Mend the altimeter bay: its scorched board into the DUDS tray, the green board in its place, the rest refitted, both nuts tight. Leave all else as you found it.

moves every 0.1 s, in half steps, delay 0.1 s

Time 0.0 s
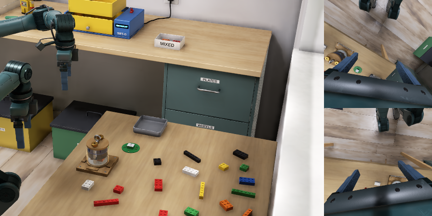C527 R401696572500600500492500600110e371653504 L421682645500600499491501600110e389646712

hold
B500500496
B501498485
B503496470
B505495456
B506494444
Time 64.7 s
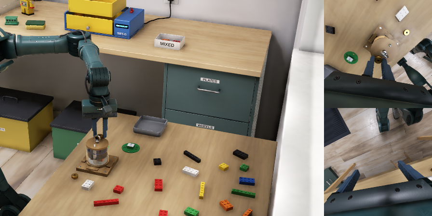C527 R369696525500600500542500591110e309654480 L455710601500600500408500460021e429655672

L498500501502480499510
L501500502500544500504
L504500502501594502500
L506500501501618502500
L504500499500622500500e500496500
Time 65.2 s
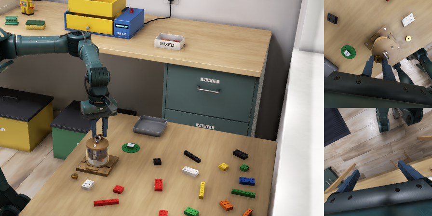C527 R369696525500600500542500591110e309654480 L455710601500600500402500482025e429656672

L504500499500622500500
L504498499500622500500
L505500496501622502500
L503500495501614502500
L500500497500574500500
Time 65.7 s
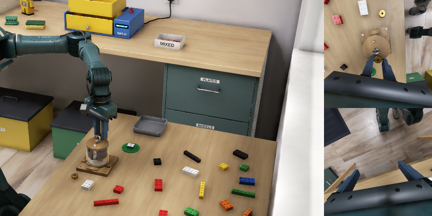C527 R369696525500600500542500591110e309653480 L457710601500600500440500580025e429656671

L500500500500520500475
L500500503500454500500
L498500504500406500500
L495500504500382500500
L495500504500378500500e500496503
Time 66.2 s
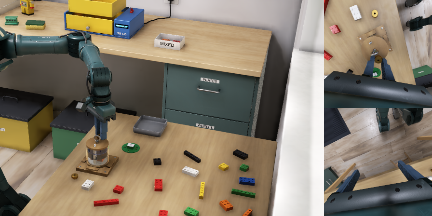C527 R369696524500600500542500591110e309653480 L456710601500600500423500564021e429656671

L494500502500378500500
L496500501500378500500
L494500499500378500500
L494500499502386499500e498490501
L497500500502426499500
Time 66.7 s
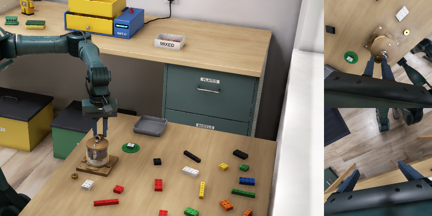C527 R369696525500600500542500591110e309653480 L455710601500600500408500460021e429655672

hold
hold
L500502500500500500500
L500502500500508500510
L501504502500548500504
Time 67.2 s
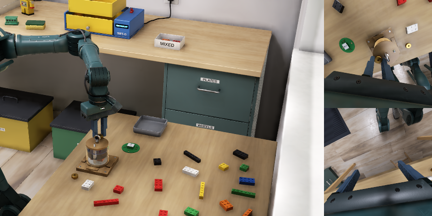C527 R369696525500600500542500591110e309654480 L455710601500600500419500441021e429654672

L503506503500594500500
L504502502500618500500
L506500501500622500500
L506500498500622500500
L505500496500622500500
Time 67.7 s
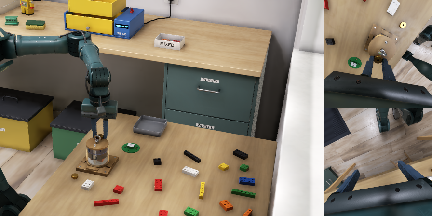C527 R369696525500600500542500591110e309654480 L456711601500600500403500526025e429656672

L503498497500622500500
L503500497501614502500
L502500499501574502500
L499500498500520500475
L498500501499456498500e500492503
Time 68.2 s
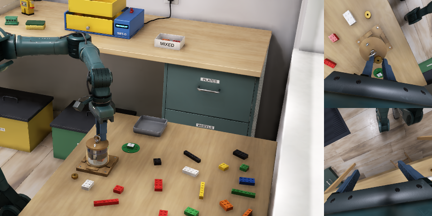C527 R369696524500600500542500591110e309654480 L457711600500600500458500591025e429657671

L498500504499406498500
L498500504500382500500
L497500503500378500500
L497500503500376500500
L494500502502376499500
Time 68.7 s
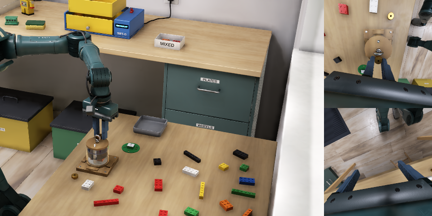C527 R369696525500600500542500591110e309654480 L456711601500600500403500525021e429656672

L496500501502378499500e500492497
L494500499500386500500
L497500500500428500500
L498500501500480500510
L501500502500544500505
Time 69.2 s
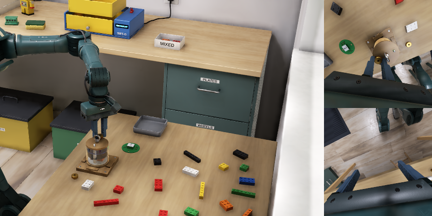C527 R369696525500600500542500591110e309654480 L455710601500600500419500442021e429655672

L504500502500594500500
L506500501503618500500
L504500499503622500500
L503500497500622500500
L504500499498622501500
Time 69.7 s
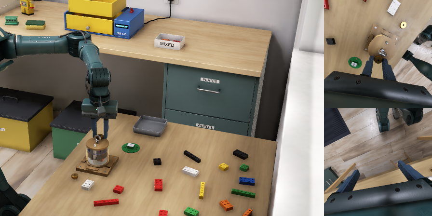C527 R369696524500600500542500591110e309654480 L456711601500600500403500526026e429656672

L503500497501622502500
L503500497501614502500e501498494
L502500496500574500500
L500500500500520500475
L498502501500456500500
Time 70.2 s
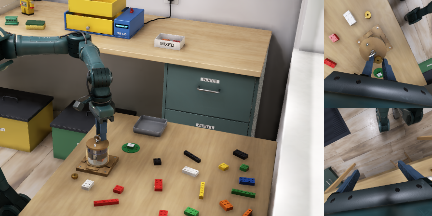C527 R369696525500600500542500591110e309653480 L457710600500600500458500591026e429656671

L497500503500406500500
L495500504500382500500
L495500504499378498500e499494506
L494500502499378498500
L496500501500378500500
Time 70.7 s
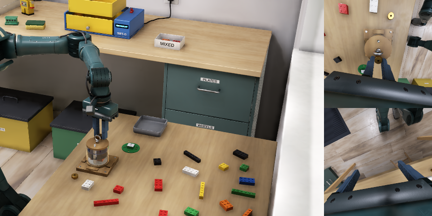C527 R369696524500600500542500591110e309653480 L456710601500600500403500525021e429655672

L496500501500378500500
L494500499500386500500
L497500500500426500500
L498500501500480500510
L501502502501544502504e500496497
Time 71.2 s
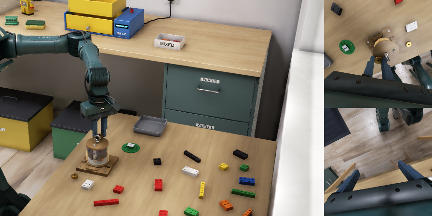C527 R369696525500600500542500591110e309653480 L455710601500600500419500442021e429656672

L504500502501594502500
L504498499500618500500
L504500499500622500500
L504500499500622500500
L504500499500622500500
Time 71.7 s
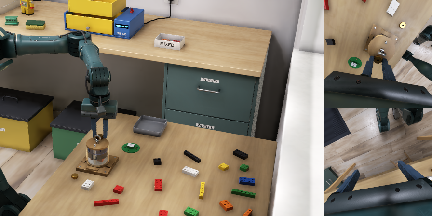C527 R369696525500600500542500591110e309653480 L456711601500600500404500526025e429656672

L503500497500622500500
L505500496500614500500
L503500497500572500500
L502500499500520500475
L498500501500456500500e500494500
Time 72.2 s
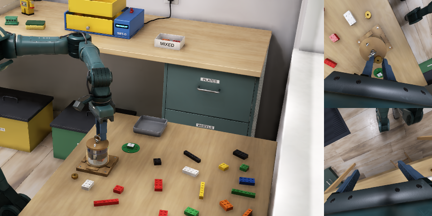C527 R369696525500600500542500591110e309653480 L457711601500600499458500591023e429657671

L497500503500406500500
L495500504500382500500
L495500504500378500500
L494500502500378500500
L496500501500378500500e500494500
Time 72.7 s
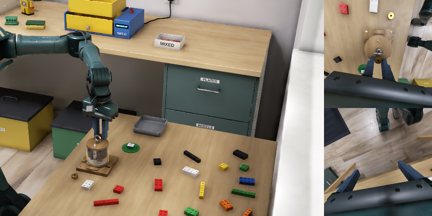C527 R369696524500600500542500591110e309653480 L456710601500600500403500525021e429656672

L494500499500378500500
L494500499502386499500
L497500500502426499500
L498500501500480500510
L501500502500544500504
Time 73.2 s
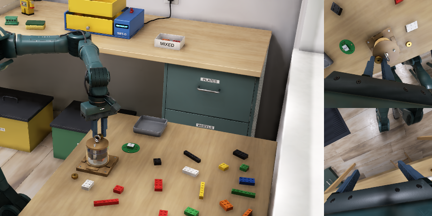C527 R369696524500600500542500591110e309653480 L455710601500600500419500442021e429655672

L503500500500594500500
L504500499501618502500
L506500501501622502500
L504500499500622500500e500498497
L504500499500622500500
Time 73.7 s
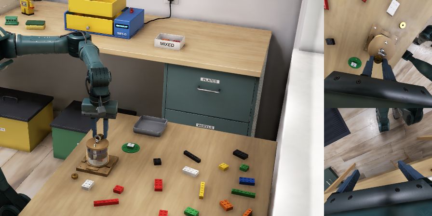C527 R369696525500600500542500591110e309653480 L456710601500600500403500526025e429656672

L503500497500622500500
L505500496500614500500
L503500497500574500500
L500500500500520500475
L498500501500454500500
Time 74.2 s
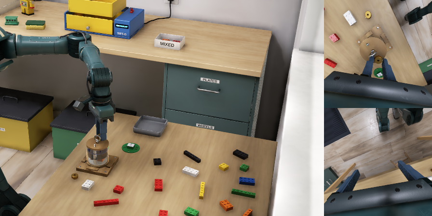C527 R369696524500600500542500591110e309653480 L457710600500600500458500591024e429656671

L497500503500406500500
L495500504500382500500e500494503
L495498504500378500500
L496498501500378500500
L496496501500378500500
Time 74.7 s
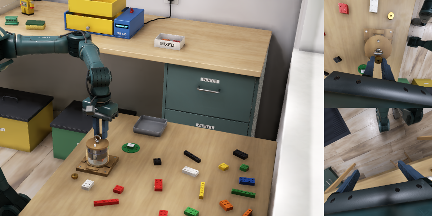C527 R369696525500600500542500591110e309653480 L456710601500600500403500525021e429656672

L494494499500378500500
L494494499500386500500e500488497
L497496500502426499500
hold
L500500500500496500500
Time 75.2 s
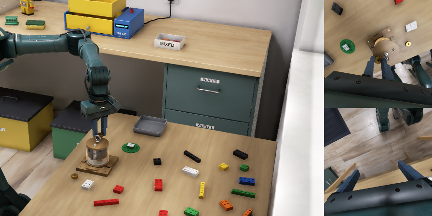C527 R369696524500600500542500591110e309653480 L455709601500600500419500441021e429654672

hold
L500498500
L500492500
L500486503
L505484522500504500500
L508490545500508500500
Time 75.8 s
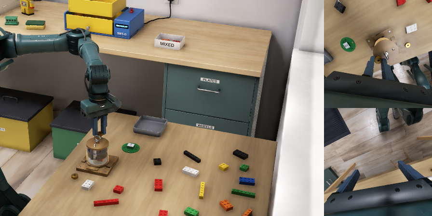C527 R369696524500600500542500591110e309653480 L455707602500600500419500441021e429653673

L513522564500512500500
L514558571500514500500
L512590560500514500500
L506600539500514500500
L502588519500514500500
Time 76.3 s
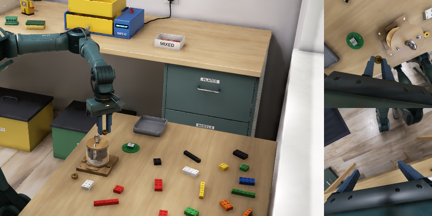C527 R369696525500600500542500591110e309653480 L458720617500600500413500451021e426660685

L501566507500512500500
L500542500
L500526500
L500512500
hold
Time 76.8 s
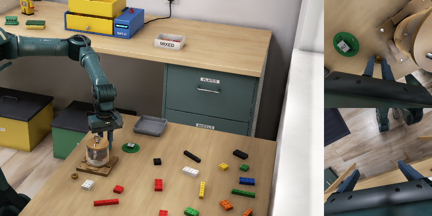C527 R369696524500600500542500591110e309653480 L458734618500600500410500456021e426665685

L500502500
hold
L500502500500500500510
L500502500500500500507
hold
hold
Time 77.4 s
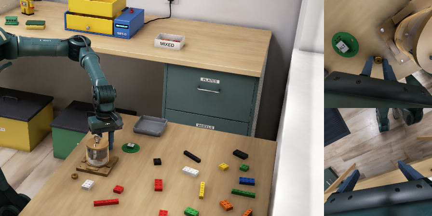C527 R369696525500600500542500591110e309653480 L458734619500600500410500457028e426665685

L500498500
L500488500
L500474500500498500500
L502450499500486500500
L501428494500470500491
L497410484500458500500
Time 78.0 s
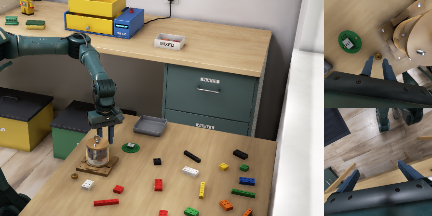C527 R369696525500600500542500591110e309653480 L458724618500600500415500447022e426661686

L495404471500450500500e507456477
L492410452500446500500
L490420436502444499500
L487442420500444500500
L485466417500446500500
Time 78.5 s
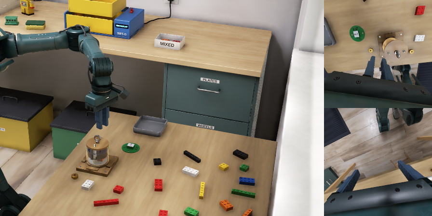C527 R369696525500600500542500591110e309654480 L455701602500600500454500411019e428651675

L488494435500454500500
L492512458500464500500
L498514481500478500500
hold
hold
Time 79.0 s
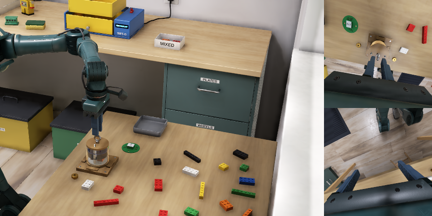C527 R369696525500600500542500591110e309654480 L454702594500600501475500403019e429651665

hold
hold
L500512500
L500526500
L500532500
L500530500
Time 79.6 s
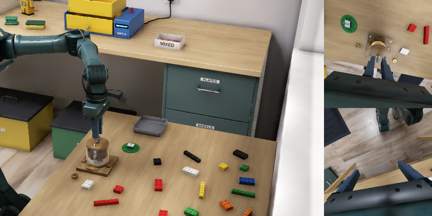C527 R369696525500600500542500591110e309654480 L454707594500600500475500403019e429653665

L500522500
L500512500
hold
hold
L500500500500500500482
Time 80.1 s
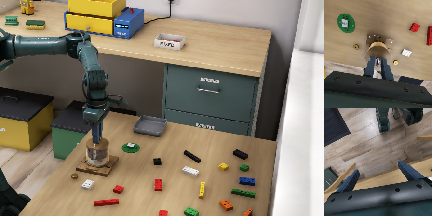C527 R369696525500600500542500591110e309654480 L454710594500600500475500403019e429654665

hold
hold
hold
hold
hold
L500480500
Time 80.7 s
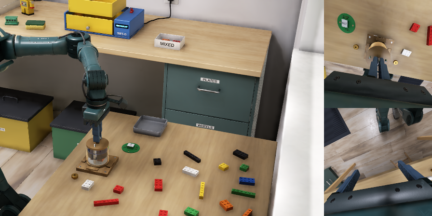C527 R369696525500600500542500591110e309654480 L454710594500600500475500403006e429654665

L497460497
L483458473
L468474444
L453500417
L446524402
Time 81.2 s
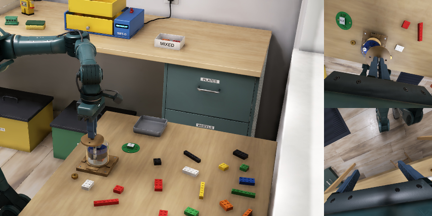C527 R369696525500600500542500591110e309654480 L448703584500600501475500403006e429651657

L441546398
L443560404
L448572411
L456582423497500500500
L470578447
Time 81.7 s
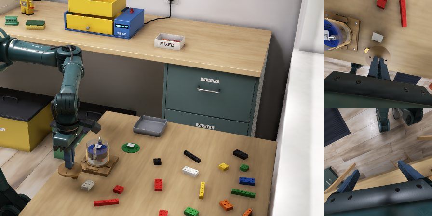C527 R369696524500600500542500591110e309654480 L434720559500600501475501403006e425660634

L483568473
L495546491
L499528498
hold
hold
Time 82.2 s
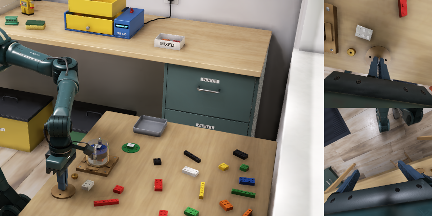C527 R369696525500600500542500591110e309654480 L432730556500600500475500403006e423665630

hold
L500502500500500500510
hold
hold
hold
L500486500
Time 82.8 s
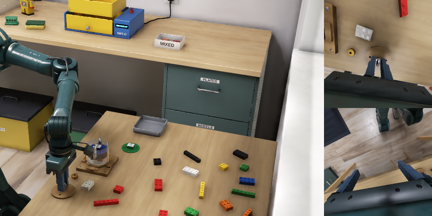C527 R369696525500600500542500591110e309654480 L432731556500600500475500403016e423666630

L500464500
L509450511500510500500e507466512
L518452529500526500500
L529456549500542500500
L536456564500554500500
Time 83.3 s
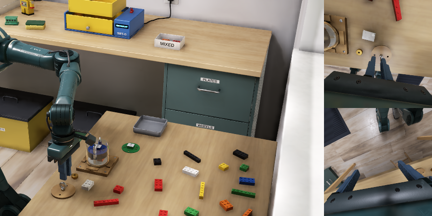C527 R369696524500600500542500591110e309654480 L435720561500600500459500409016e425659636

L541454573501562502518
L542454574501568502500
L542454574502572499500
L542454574500574500500
L542462571501574502500
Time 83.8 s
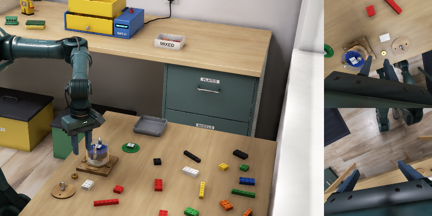C527 R369696525500600500542500591110e309654480 L446708581500600499413500450034e429653655

L538474567501574502500
L532494556502572499500
L524518542500566500500
L514536524501558502500
L506540511501550502500
